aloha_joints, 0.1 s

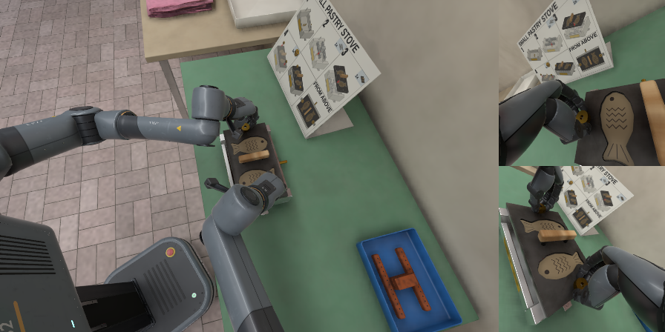R joints 73 57 -88 120 39 -63 84, 556 -46 98, 0 0 -100, 98 18 0, 20, tips 17 30 123, 25 65 124, 6 67 124, -14 62 121. L joints 36 36 -37 101 20 -86 58, 642 164 96, -1 1 -100, -98 -20 1, 20, tips 17 -30 123, 25 -67 124, 6 -66 124, -14 -63 121. Torso joints 625. Base. Camera 406 -178 723, 25 33 -91, 81 -58 1
[0.636, 0.626, -0.654, 1.762, 0.354, -1.492, 1.004, 0.21, 0.017, -0.030, 0.123, 0.025, -0.067, 0.124, 0.006, -0.066, 0.124, -0.014, -0.063, 0.121, 1.277, 1.003, -1.528, 2.101, 0.681, -1.106, 1.471, 0.20, 0.017, 0.030, 0.123, 0.025, 0.065, 0.124, 0.006, 0.067, 0.124, -0.014, 0.062, 0.121, 0.625, 0.000, 0.000, 0.000]

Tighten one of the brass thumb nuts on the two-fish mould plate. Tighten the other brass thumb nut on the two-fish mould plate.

[0.628, 0.651, -0.642, 1.776, 0.406, -1.439, 0.914, 0.06, 0.018, -0.046, 0.117, 0.024, -0.056, 0.121, 0.006, -0.060, 0.122, -0.014, -0.062, 0.121, 1.273, 0.976, -1.518, 2.094, 0.674, -1.185, 1.557, 0.05, 0.019, 0.046, 0.117, 0.024, 0.055, 0.121, 0.006, 0.061, 0.122, -0.014, 0.062, 0.121, 0.625, 0.000, 0.000, 0.000]
